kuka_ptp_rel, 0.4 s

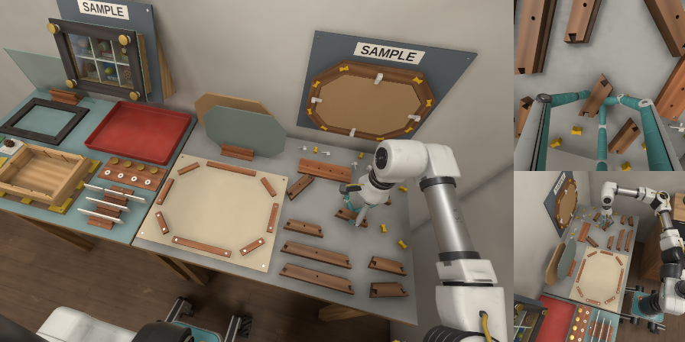R joints 129 73 -105 87 -84 99 -157, 563 -451 869, 0 0 -100, 99 -15 0, 21, tips 0 -26 199, 5 11 195, -6 11 195. Torso joints 170. Base. Camera 186 -238 1583, 53 13 -84, 25 -97 1

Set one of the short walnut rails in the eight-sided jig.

PTP_REL {A1 2.05, A2 -0.62, A3 2.02, A4 4.60, A5 1.84, A6 3.43, A7 -0.23}
GRIP(6.3)
SET_index({index_x 1.1, index_y 0.2, index_z 0.2})
SET_middle({middle_x -1.0, middle_y 0.2, middle_z 0.2})
